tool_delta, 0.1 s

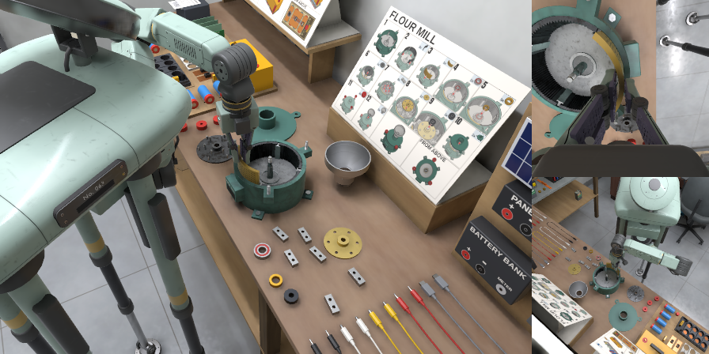R -65 708 769, 0 100 0, -95 0 -31, 10. Base. Camera 1651, 0 71 70, 100 0 0

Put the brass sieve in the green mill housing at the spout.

R500500516500500500490 B500500500
